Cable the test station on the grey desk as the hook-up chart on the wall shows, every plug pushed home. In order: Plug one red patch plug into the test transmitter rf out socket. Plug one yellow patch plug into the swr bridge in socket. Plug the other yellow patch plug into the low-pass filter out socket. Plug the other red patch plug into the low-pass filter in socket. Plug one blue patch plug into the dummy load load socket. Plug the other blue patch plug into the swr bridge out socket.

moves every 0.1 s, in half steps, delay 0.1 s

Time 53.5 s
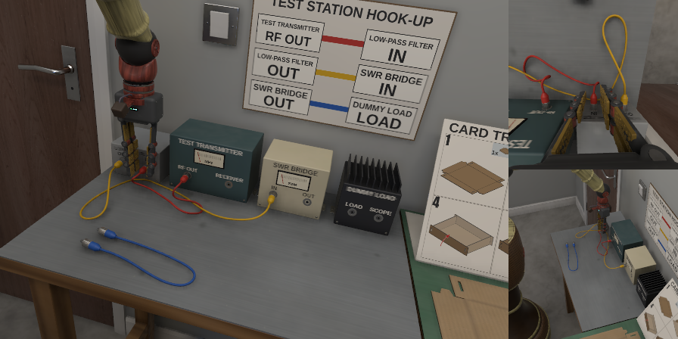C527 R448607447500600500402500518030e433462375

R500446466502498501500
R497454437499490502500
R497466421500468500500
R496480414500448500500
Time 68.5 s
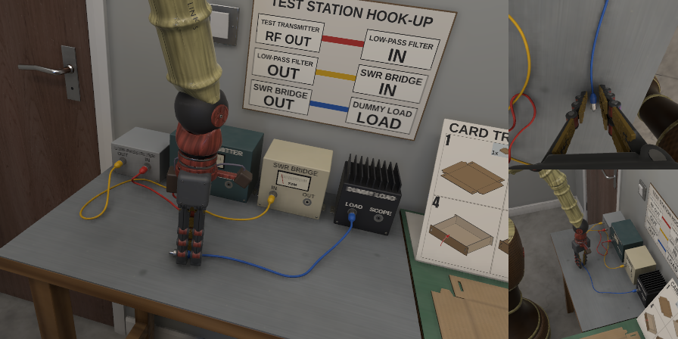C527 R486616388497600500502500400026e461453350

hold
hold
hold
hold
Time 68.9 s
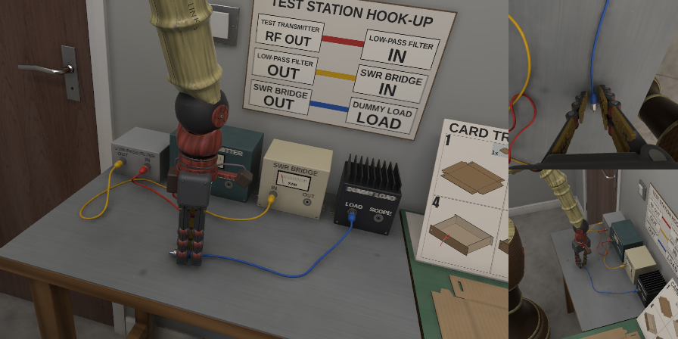C527 R486616388497600500502500400025e461453350

hold
hold
hold
hold
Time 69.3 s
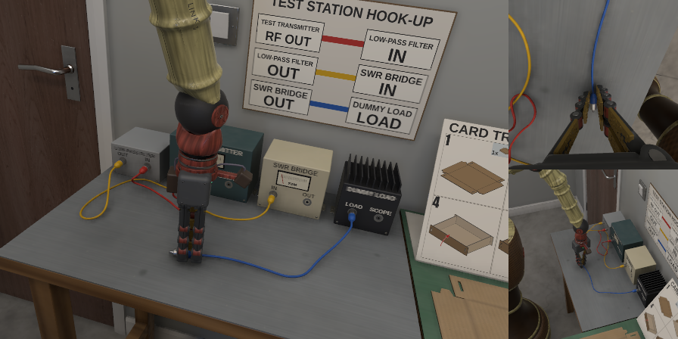C527 R486616388497600500502500400014e461453350

hold
hold
hold
R503478499
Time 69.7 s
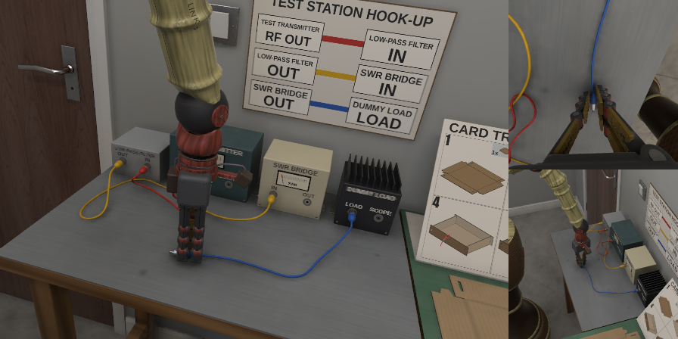C527 R486616388497600500502500400013e461453350

R508456502500504500500
R522430510500518500500
R539422516500536500500
R566430529500554500500
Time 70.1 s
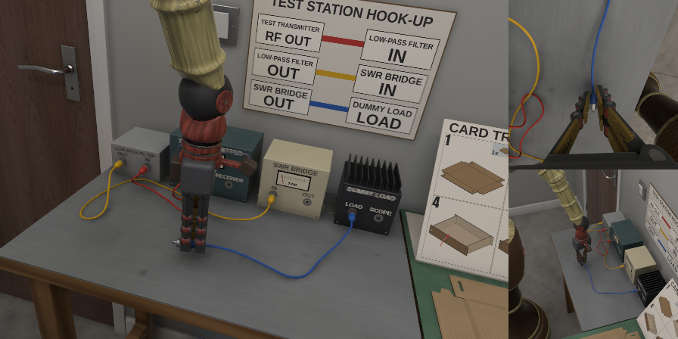C527 R488608389497600500496500400013e459448346

R586452535499568502500
R598476541497574501500
R603492541498576499500
R603496541499576497500
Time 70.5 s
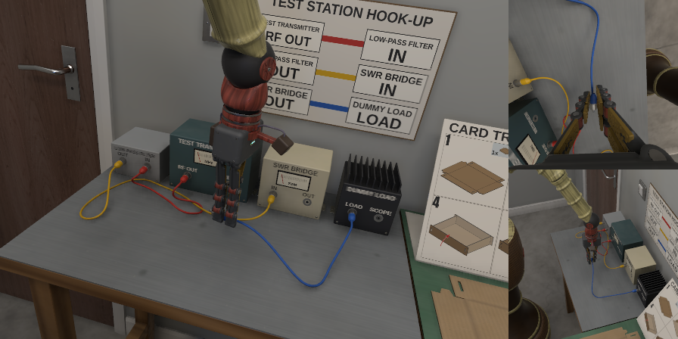C527 R504598396497600501452499412013e465447345

R602496539500576496500
R599496540500576496500
R598498541500576496500
R589512545499576497500
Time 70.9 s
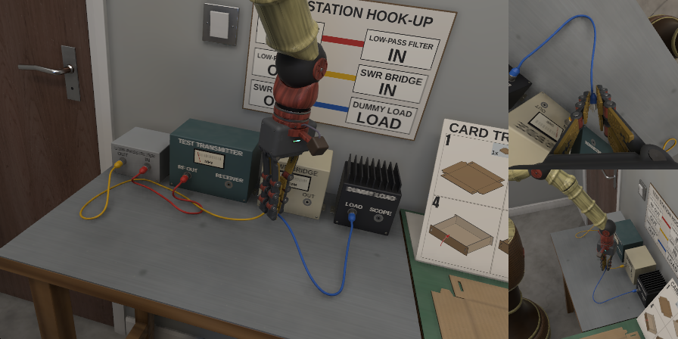C527 R526598405498600501413499451013e475456349

R573530546499576497500
R543540539499568497500
R516536529501558498500
R501522514502536496500
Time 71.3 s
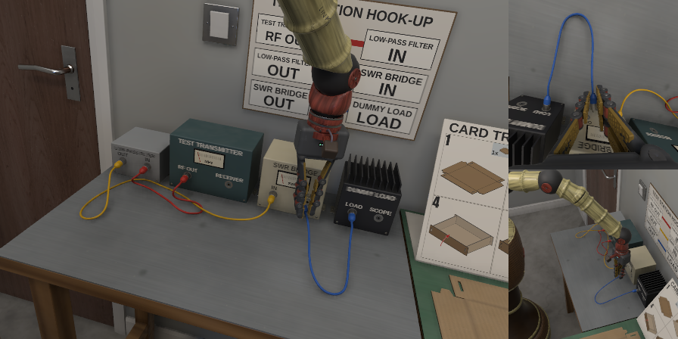C527 R542604414499600499400499502013e483471354

R495508504502516496500
R496498500501506498500
R496498498
hold
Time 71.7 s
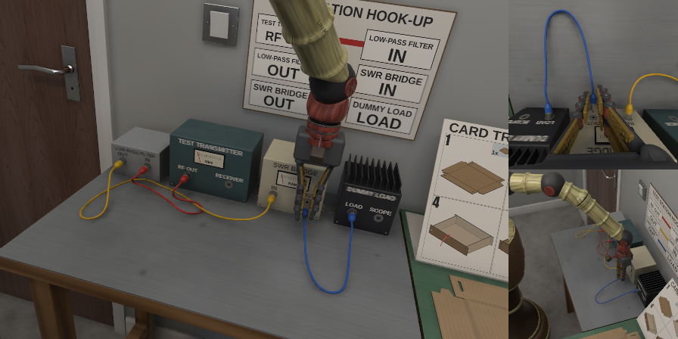C527 R543607417500600500402500520013e484474356

Re510510512
hold
hold
R497494505500502500500
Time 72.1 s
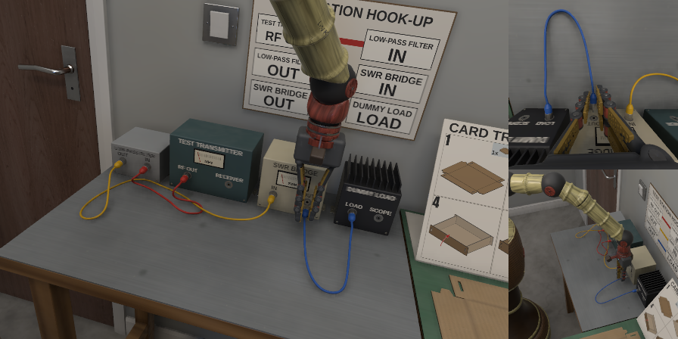C527 R543608417500600500402500520013e484474356

R496496512
R499496515500502500500
R501496514
R502494513
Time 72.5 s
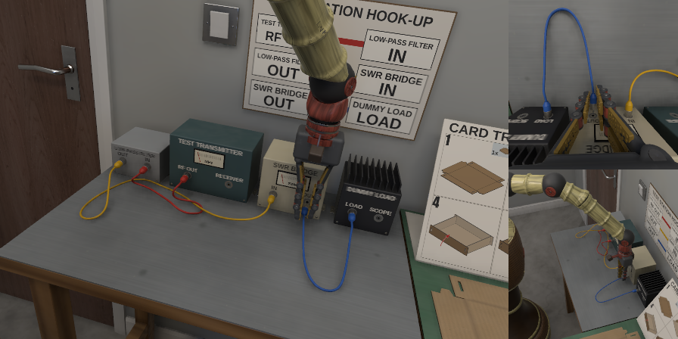C527 R543607419500600500402500521013e484475357

R502494513
R501494514
R502494517
R503494520
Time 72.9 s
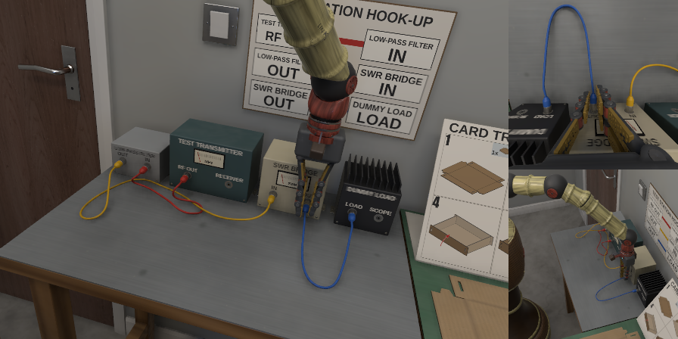C527 R544607421499600499402500521013e484478359

R502494522
R503496520
R501496512
R498496504
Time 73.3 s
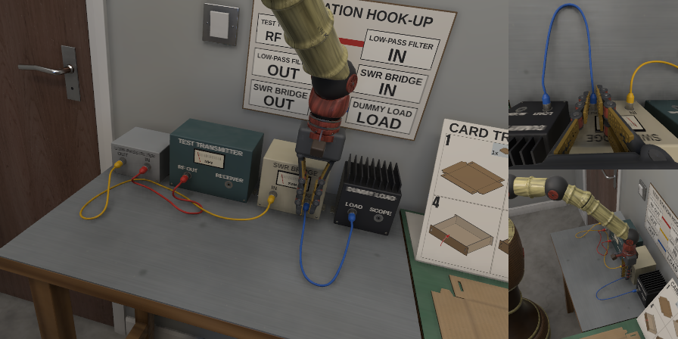C527 R544607423499600498402500522013e485480360

R496496495
R497494494
hold
R496494495
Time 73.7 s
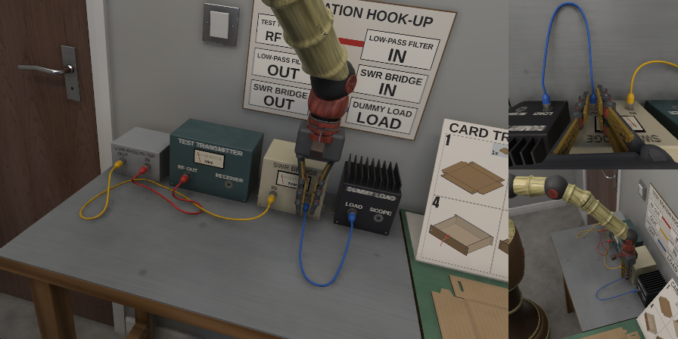C527 R544607423500600500402500521013e484478359

hold
R496494495500500500517
hold
hold
hold
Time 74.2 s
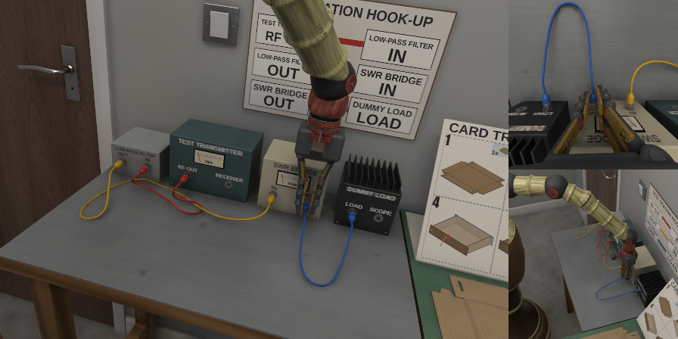C527 R544607423500600500402500522013e484478359

hold
hold
hold
hold
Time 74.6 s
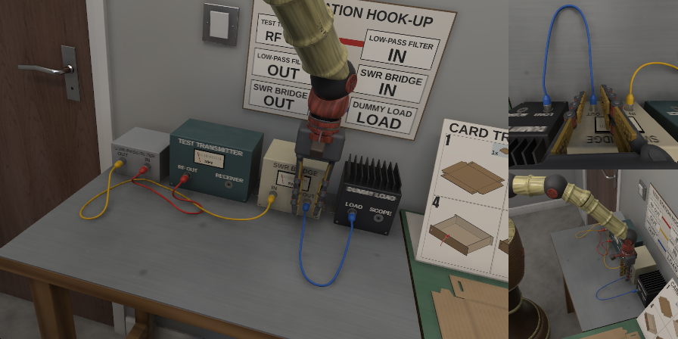C527 R544607422500600500402500522031e484478359

hold
hold
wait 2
R496496500
hold
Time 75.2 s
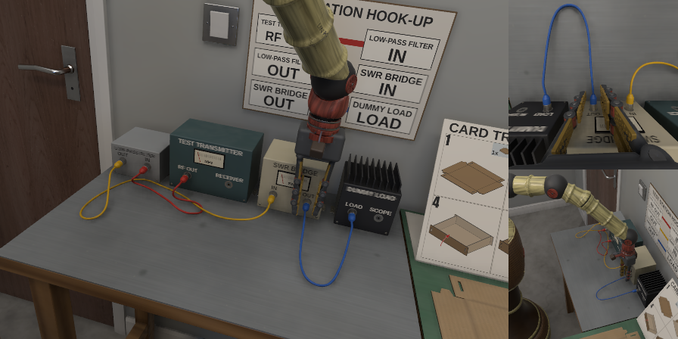C527 R544607422500600500402500521031e484478359

hold
hold
R496478495
R495458493500500500540
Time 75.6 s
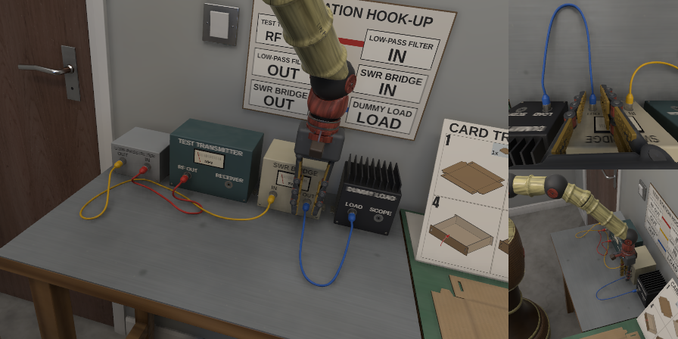C527 R544607422500600500402500521031e484478359

R490432485501500498540
R478418473500500500540
R467410460500500500540
R458414451499500502540
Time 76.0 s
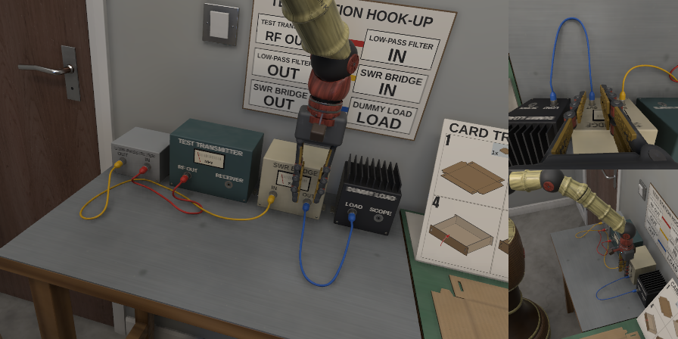C527 R542596419500600500402500521032e481467355

R454418446499500502540
R451420444499500502540
R451422444497500501540
R452422442497500501540
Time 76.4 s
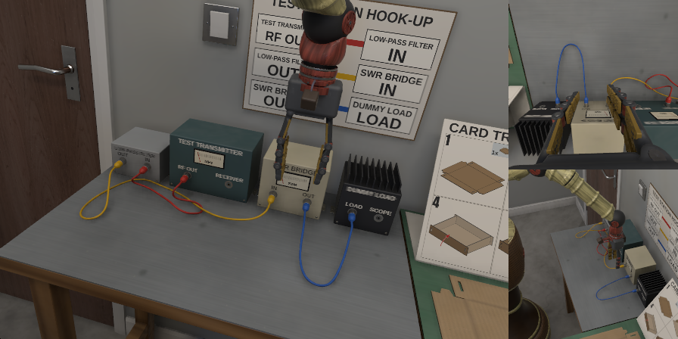C527 R533579409500600501402500521064e473448345

R454426446499500502540
R458432451499500502540
R468448462497500501540
R477464474497500501533
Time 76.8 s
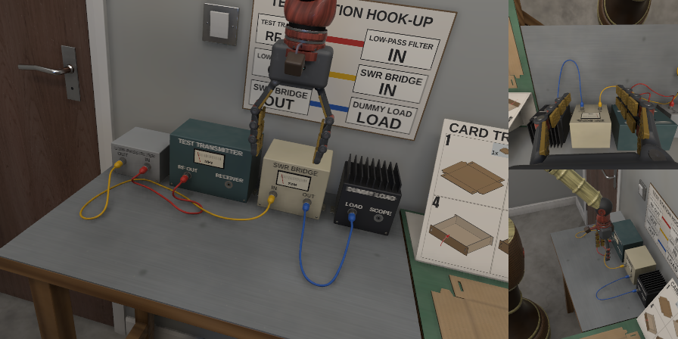C527 R524564398501600501402500521100e463434335

R488482489
R496492495
R498498499499500502500
hold
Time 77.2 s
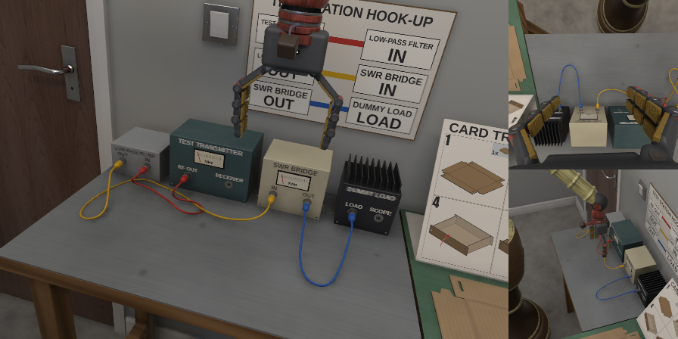C527 R521559395501600500402500521132e461431332

hold
R497494496
hold
hold
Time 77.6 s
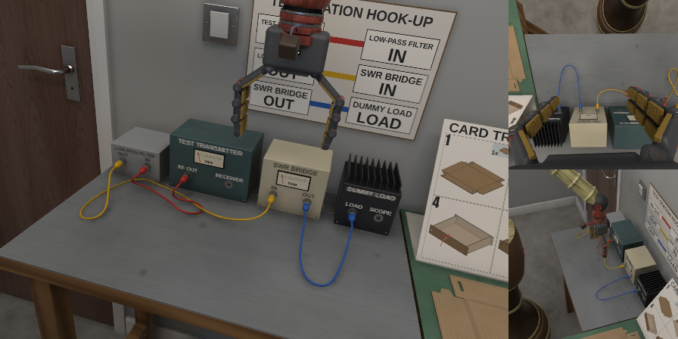C527 R521560395500600500402500521132e461431332

hold
hold
hold
hold
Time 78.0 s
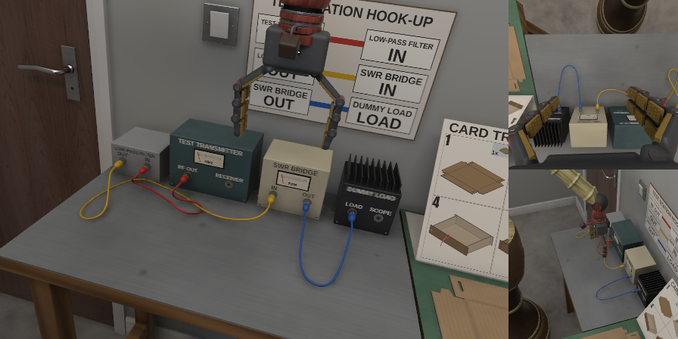C527 R521559394500600500402500521132e461431332

hold
hold
hold
hold
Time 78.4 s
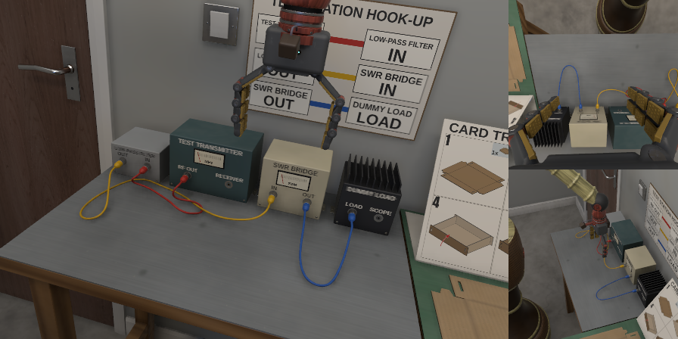C527 R521559394500600500402500521132e461431332

done
